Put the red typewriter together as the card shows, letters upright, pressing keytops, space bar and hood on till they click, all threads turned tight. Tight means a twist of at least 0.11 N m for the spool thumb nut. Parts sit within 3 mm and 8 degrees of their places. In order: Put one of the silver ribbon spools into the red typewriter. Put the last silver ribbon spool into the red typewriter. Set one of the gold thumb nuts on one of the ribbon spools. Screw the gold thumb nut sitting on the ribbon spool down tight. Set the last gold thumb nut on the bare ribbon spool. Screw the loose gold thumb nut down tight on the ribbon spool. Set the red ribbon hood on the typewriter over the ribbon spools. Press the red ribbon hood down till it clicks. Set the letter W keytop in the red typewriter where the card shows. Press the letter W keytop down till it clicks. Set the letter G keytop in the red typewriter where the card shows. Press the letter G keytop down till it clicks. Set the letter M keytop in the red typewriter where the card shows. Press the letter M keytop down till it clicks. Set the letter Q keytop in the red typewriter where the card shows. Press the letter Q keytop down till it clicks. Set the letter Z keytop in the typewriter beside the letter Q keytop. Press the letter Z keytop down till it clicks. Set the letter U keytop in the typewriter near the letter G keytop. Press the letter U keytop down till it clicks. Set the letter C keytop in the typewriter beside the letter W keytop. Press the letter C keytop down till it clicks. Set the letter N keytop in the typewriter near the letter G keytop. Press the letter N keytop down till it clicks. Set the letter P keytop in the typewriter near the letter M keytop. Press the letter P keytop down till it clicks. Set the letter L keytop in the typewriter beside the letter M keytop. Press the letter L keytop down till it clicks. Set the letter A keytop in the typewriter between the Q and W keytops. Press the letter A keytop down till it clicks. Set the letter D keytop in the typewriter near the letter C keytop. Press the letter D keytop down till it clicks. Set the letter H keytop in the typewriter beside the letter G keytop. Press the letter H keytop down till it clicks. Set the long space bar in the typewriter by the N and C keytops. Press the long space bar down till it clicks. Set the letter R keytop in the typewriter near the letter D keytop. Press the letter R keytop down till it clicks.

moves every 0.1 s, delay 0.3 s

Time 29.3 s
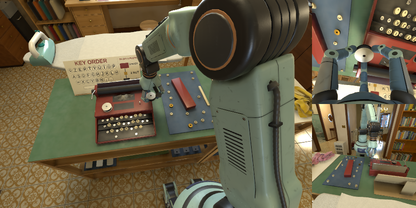C556 R488639353501600501400500507043t500471647i525515646m473515647e526526293 E492556

R490504500
R496503500
hold
hold
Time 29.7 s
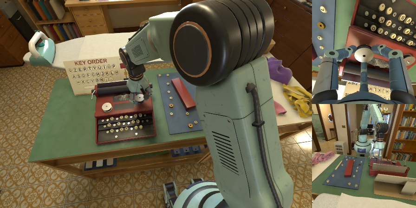C556 R478640352500600500400500502043t500471647i525515646m473515647e521529294 E492556

R501504500t500506498i493496498m507496498
R501507499t500508497i491495497m509494496
R500507499500499500500
R500505499i491494497
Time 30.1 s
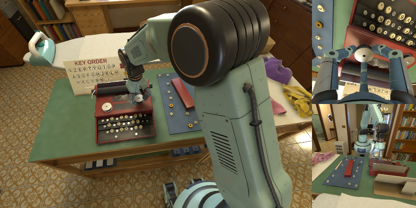C556 R478641352500600500400500502043t500471647i525515646m474515647e520529295 E492556

R500504500
R500503500
hold
hold
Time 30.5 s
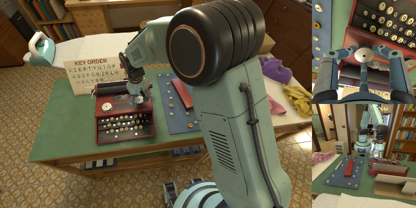C556 R478644351500600500400500501042t500472646i525515646m474515646e520530295 E492556

hold
R500505500
R500510500
R500511500
R500509500
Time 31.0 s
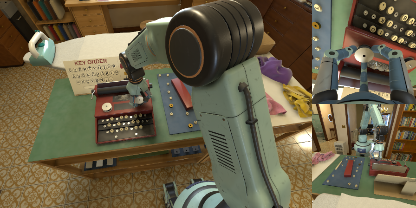C556 R478644351500600500400500501042t500472646i525515646m474515646e520531296 E492556

R500507500
R500504500
R500502500
hold
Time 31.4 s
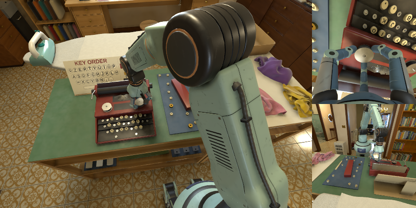C556 R478649351500600500400500501042t500472646i525515646m474515646e519532297 E492556

hold
R500500499500501500500t500506498i493495497m506496498
Rt500502499i498498499m502499499
R500500500t500499500i501501500m499501500
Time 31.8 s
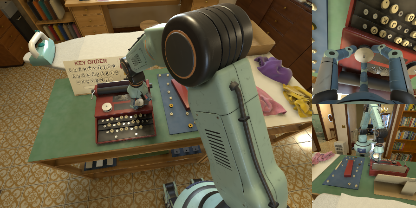C556 R478650351500600500400500501042t500472646i525515646m474515646e518533297 E492556

R500499500t500497500i503502500m498502500
R500496500t500495500i504502500m496502500
R500493500t500496500
R500491500t500497500i503501500m499500500
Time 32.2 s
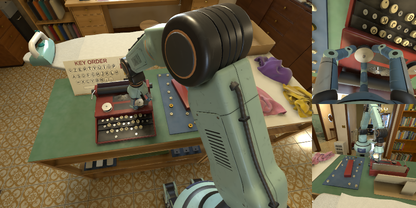C556 R478650351500600500400500502046t500470646i527516647m472516646e518533297 E492556

R500491500i502501500m500500501
Rt500499500
R500499500m499501500
hold
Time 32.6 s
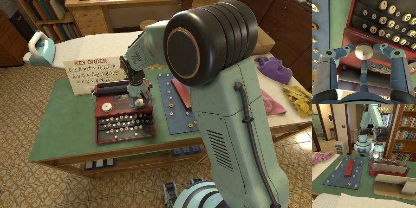C556 R478646351500600500400500502053t500465646i530517647m470517646e519531296 E492556

hold
R501496500t500512500i490494500m510494500
R505492501m510494500
R516492504500502500500t500507500i491495500m509495500
R529495506500505500500t500510496i486492494m513493495
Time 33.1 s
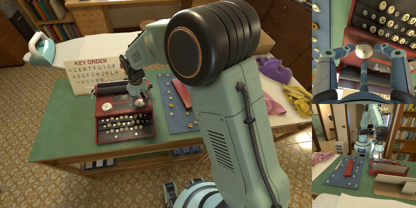C556 R478645351500600500400500502050t500467647i529517647m471517646e520530295 E492556

R542498508500507500500t500502500i498499500m502499500
R550499510500509500500t500510497i488493495m511494495
R554501511500510500500t500497502i504502502m497502502
R554506511500510499500i504503502m496502502
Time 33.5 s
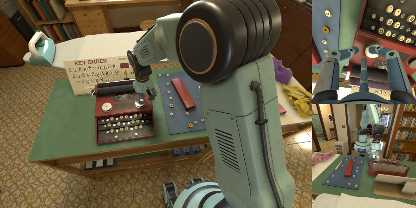C556 R490643354500600500400500509022t500480645i516509644m484509644e526527295 E492556

R550516510500510499500
R542525509500510499500
R527530505500508499500
R513531502501506500500
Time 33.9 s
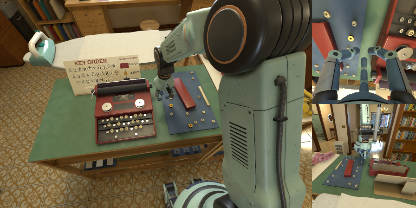C556 R513646359500600500403500524027t500478646i518511646m481511646e535526298 E492556

R505524501501504500500
R501514500
R500506500
R500502500
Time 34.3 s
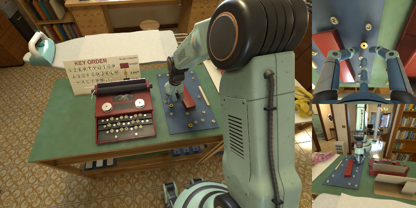C556 R522658361500600500406500533029t500477647i519512646m480511646e537532304 E492556

hold
hold
R499506499
R499512498
R500513498
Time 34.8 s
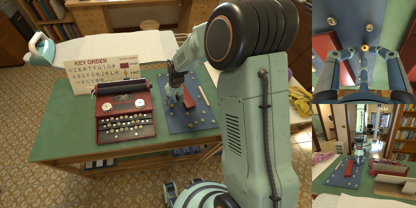C556 R522660361500600500406500533029t500477647i519512646m480511646e537533305 E492556

R500511498
R500509498
R499507498
R500504499
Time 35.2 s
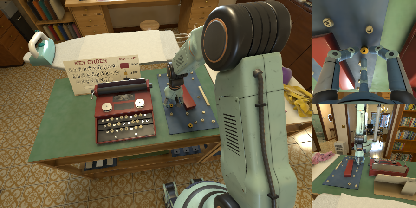C556 R521665360500600500406500533029t500477647i519512646m480511646e536535307 E492556

hold
Ri501500500
hold
Rt500505500i497497500m504498500
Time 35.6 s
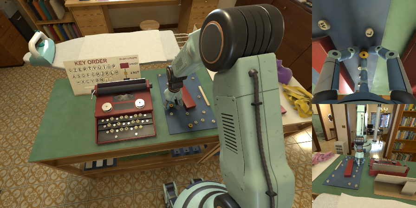C556 R521667359500600500406500533029t500477646i519512646m480511646e536536308 E492556

hold
R500500501t500505500i496498500
Rt500505500i496498500m504498500
R499500500500501500500t500505500i496498500m504498500
Rt500503500i498499500m504498500
Rt500503498i496498498m503498498
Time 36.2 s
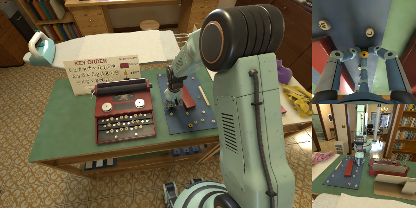C556 R521667360500600500406500533021t500483647i516509646m484509646e536536308 E492556

Rt500504498i494497497m505497497
hold
Rt500504498i495497497
hold
R500499500
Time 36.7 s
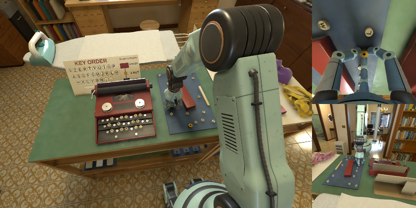C556 R521667359500600500406500534017t500484647i515509647m485509646e536536308 E492556

R500496500t500503498i497498498m504498498
R500492500500499500500t500501499i498499499m502499499
R500485500500494500500
R499477500499488500500
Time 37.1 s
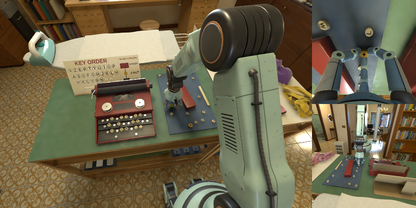C556 R521667359500600500406500534017t500484646i515509646m485509646e536536307 E492556

R495469500500481500500
R490465498500475500500
R483465497499472500500
R477467496499471500500
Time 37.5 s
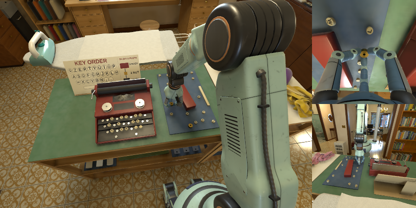C556 R521659359500600500402500522018t500484646i515509646m485509646e537531303 E492556

R471472495500471500500
R466478495500472500500
R462484494500472500500
R461488494500471500500
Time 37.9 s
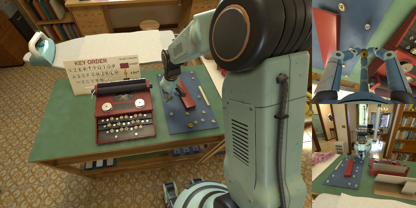C556 R512644358500600500402500479018t500484646i515509646m485509646e535525295 E492556

R461492493499471500500
R459495493499472500500
R459499493500472501500
R459500493500472501500
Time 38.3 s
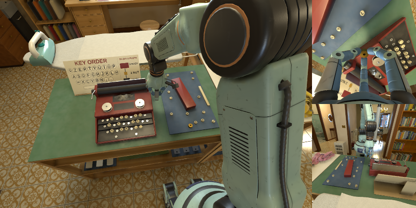C556 R496637355500600500420500440018t500484646i515509646m485509646e528525293 E492556

R459500494500472500500
R460501494500472500500
R460500493500472501500
R459500493500472501500
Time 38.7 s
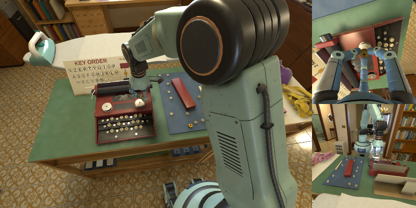C556 R478636351501600500453500411018t500484646i515509646m485509646e520528293 E492556

R459500493500471501500
R459500493500472501500i499498500m502498499
R460500493499473500500
R462501493500473500500
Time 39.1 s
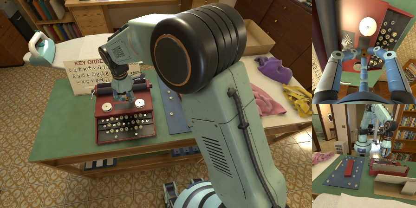C556 R459636348501600500496500400018t500484646i515509646m485509646e511533293 E492556

R467502495500477501500
R474502496500482501500
R485503497500489500500i497499499
R493504499500495500500
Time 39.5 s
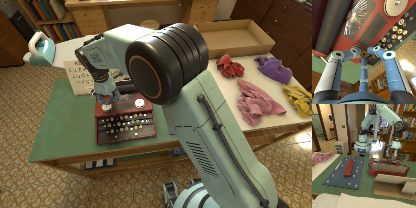C556 R443636345501600500536500407019t500484646i516509647m485509646e502540293 E492556

R498503500500498501500
hold
hold
R500500500
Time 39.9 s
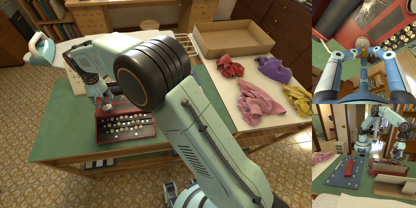C556 R436638344501600500550499413018t500484646i516509647m485509646e499543293 E492556

R500501500t500503499i496498498m504497498
R499507501t500506498i492495496m508495496
R499513502t500507497i491494495m509494495
R500513502
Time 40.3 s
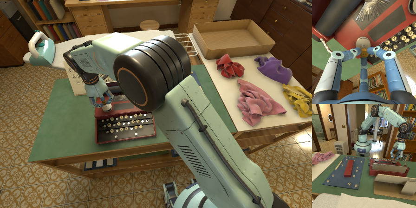C556 R436638344500600500550500413018t500484646i515509647m485508646e499543293 E492556

R500510501t500507497
R500508501i492495496
R500506501
hold
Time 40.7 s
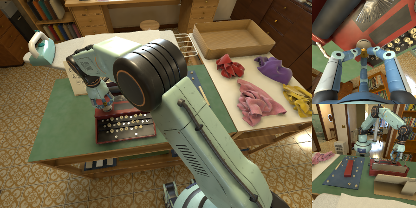C556 R436643345500600500550500413016t500484646i515508646m486508646e498546294 E492556

R500501500
hold
hold
Rt500509496i490494494m510494494
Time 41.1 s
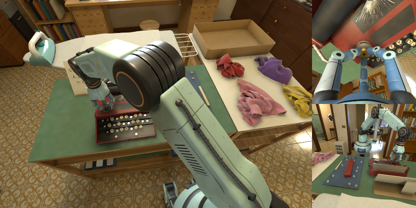C556 R436645345500600500550500413016t500484646i515508646m486508646e497546295 E492556

R500501500500505499500t500514493i483490490m517490490
R500502500500514499500t500515492i482489489m518490489
R500502500500530500500
R500501500501545500500
R500500500501553500500m518489489
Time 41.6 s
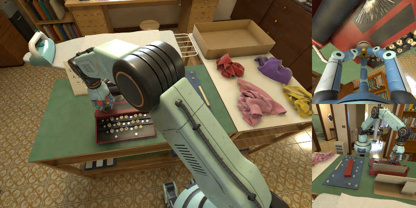C556 R436645345501600500544500410015t500484646i514508646m486507645e497547295 E492556

R500500500500554500500
R501500500500553500500
R501500500500554500500
R500500500500555500500
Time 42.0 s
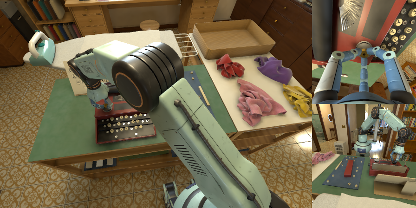C556 R436646345500600500478500402015t500485646i514508646m487508645e497547295 E492556

R500500500500554500500
R500500500501553500500
R500500499501553500500
R500500499500555500500
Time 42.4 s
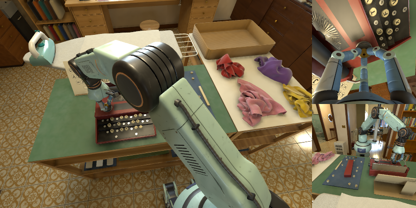C556 R436646345500600500413500450015t500485646i514508646m487508645e497547295 E492556

R500500500500555500500
R500500500500553500500
R500500499501553500500
R500500500501555500500
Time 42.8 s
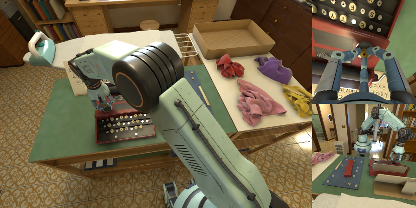C556 R436646345500600500404500529015t500485646i514508646m487508645e497547295 E492556

R499500500500554500500
R499500500500554500500
R500500500501554500500i482490489m517488489
R500500500501555500500
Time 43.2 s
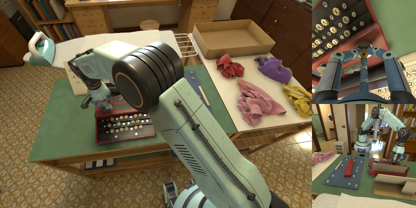C556 R436646345501600500455500590015t500485646i514507646m487508645e497547295 E492556

R500500501500555500500
R500500501500554500500
R500500500501554500500
R500500500501554500500
